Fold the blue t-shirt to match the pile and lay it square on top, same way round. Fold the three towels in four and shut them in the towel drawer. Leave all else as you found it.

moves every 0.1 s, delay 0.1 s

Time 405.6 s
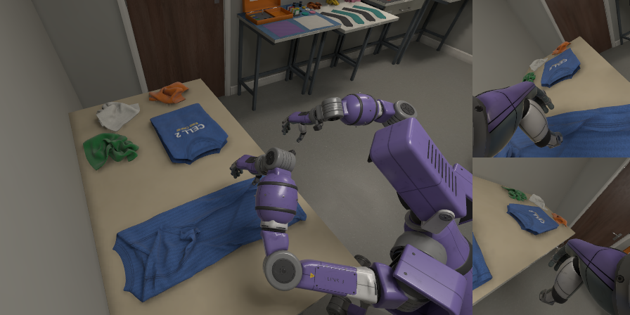C547 R561690461493600505424491565050t515514625i521579626m504579625r488579621e656658454 L512690404493600505575508435049t515485624i521420625m504421625r488421622e530676317

B501500500
B502498503
B504495508
B507492514
B511489520
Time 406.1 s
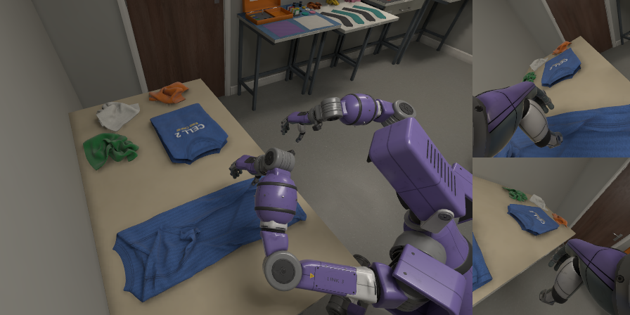C547 R559689461493600505424491564050t515514625i521579626m504579625r488579621e655658455 L511690404494600505576508436049t515485624i521420625m504421625r488421622e530676317

B514485526
B517482531
B520479537
B523476542
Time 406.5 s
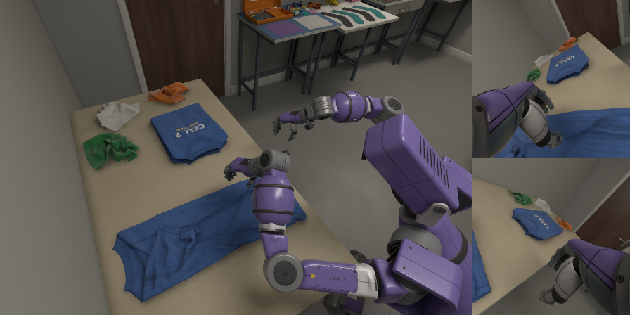C547 R550690461493600505420491559050t515514625i521579626m504579625r488579621e646658462 L506690401493600505580508441049t515485624i521420625m504421625r488421622e531676316

B525474547
B528472551
B530470555
B533467559
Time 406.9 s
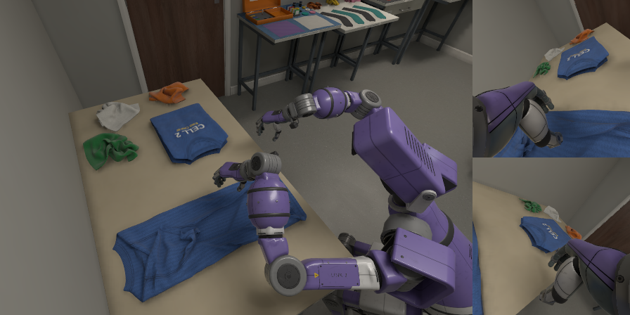C547 R532689460492600504413491548050t515514625i521579626m504579625r488579621e627658474 L496689395492600504587509452049t515485624i521420625m504421625r488421622e532676314

B535465563
B536464565
B537463567
B538462569
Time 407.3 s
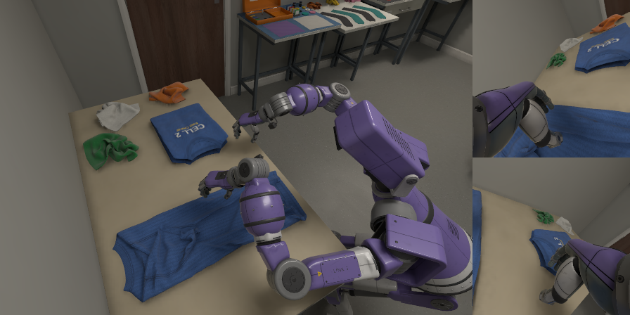C547 R512690457492600503406491534050t515514625i521579626m504579625r488579621e599658486 L486690387492600503594509466049t515485624i521420625m504421625r488421622e534676311

B540461571
B541461572
B540461571
B540461572
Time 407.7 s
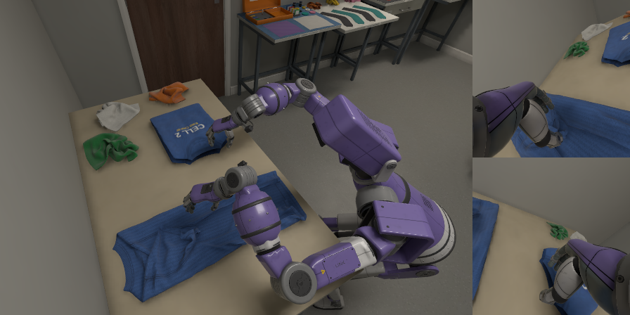C547 R483690446491600501401491512050t515514625i521579626m504579625r488579621e566658493 L473690372492600501599509487049t515485624i521420625m504421625r488421622e537676309

B539462571
B539462569
B538463567
B537463566
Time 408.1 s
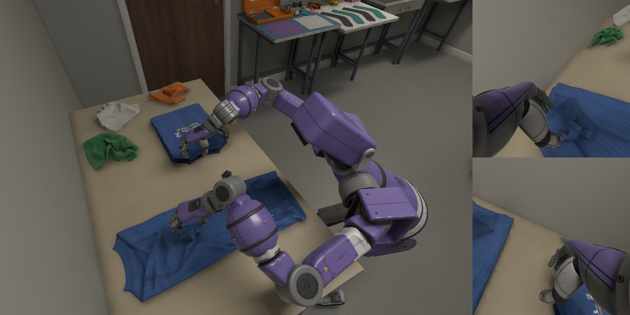C547 R460690430491600499401491492050t515514625i521579626m504579625r488579621e532658493 L465690355492600499599508507049t515485624i521420625m504421625r488421622e540676307

B535465564
B533467561
B531469557
B528471551
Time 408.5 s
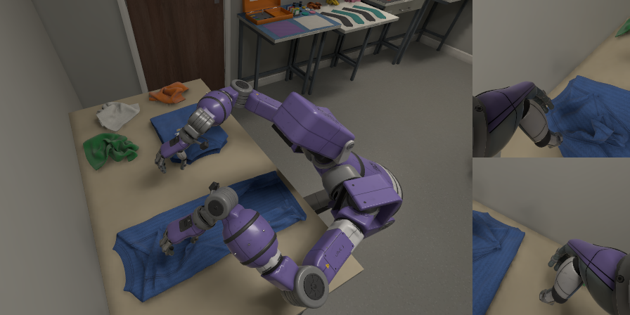C547 R442689412492600497404491474050t515514625i521579626m504579625r488579621e501658487 L461689340492600498596509526049t515485624i521420625m504421625r488421622e543676306

B526474547
B524476544
B521479539
B518481533
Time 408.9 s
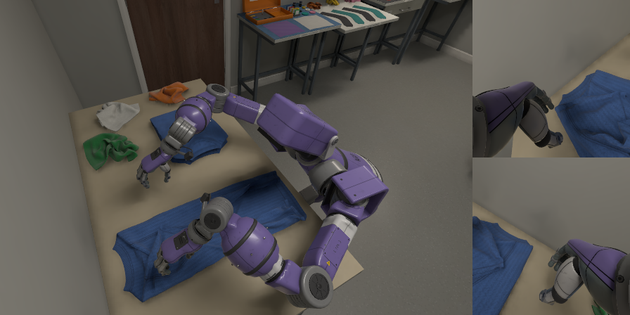C547 R430690397492600496408491461050t515514625i521579626m504579625r488579621e479658479 L459690328492600497592508539049t515485624i521420625m504421625r488421622e546676306

B514484526
B511488521
B508491516
B505495510
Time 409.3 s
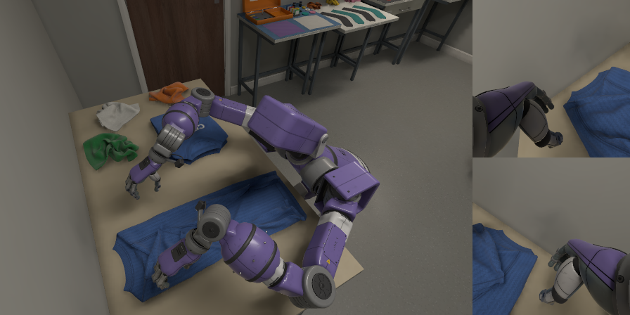C547 R425690388493600496412491454050t515514625i521579626m504579625r488579621e466658473 L459690321493600496589508545049t515485624i521420625m504421625r488421622e547676306

hold
hold
R500500499 L500500500
R497501497 L497501500
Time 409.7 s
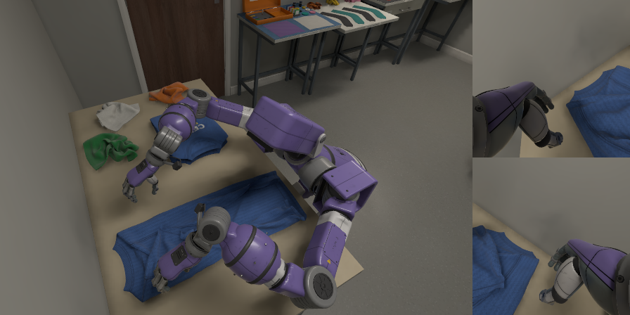C547 R424690385493600495413491452050t515514625i521579626m504579625r488579621e464658472 L460690319493600496588508548049t515485624i521420625m504421625r488421622e547676306

R494502494 L493502500
R491503489 L488503500
R488505485 L485505499
R484508482 L480508499
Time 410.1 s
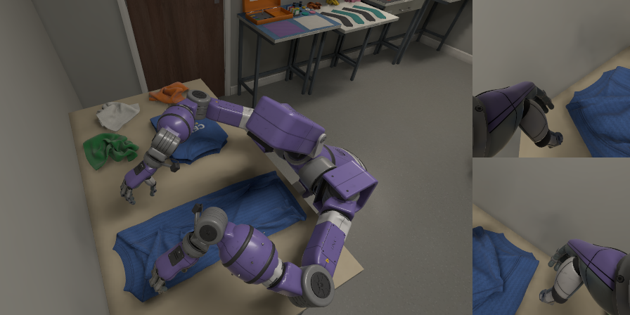C547 R422690382493600495413491452050t515514625i521579626m504579625r488579621e463659469 L457690319493600496588508548049t515485624i521420625m504421625r488421622e546677307

R481511480 L478511499
R481513479 L477513499
R481516479 L477516499
R482518481 L478518498
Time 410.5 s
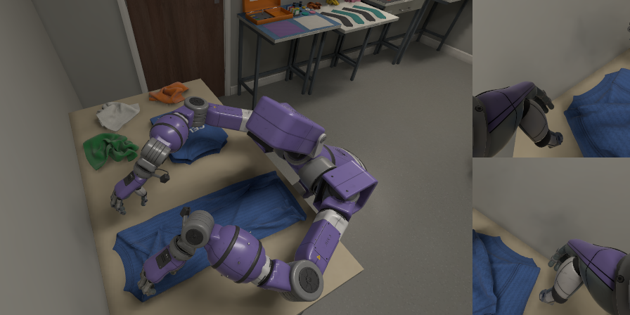C547 R416694375493600496413492452050t515514625i521579626m504579625r488579621e462661460 L450694319493600496588508548049t515485624i521420625m504421625r488421622e540678310

R484520482t500501500i500499500 L479519498
R485521483500500500500m500499500 L480521497500500500500i500501500m500501500
R486523485501500499500r500499500 L482523496501500499500r500501500
R488523489501501498500 L485523496501500498500t500495500i500502500
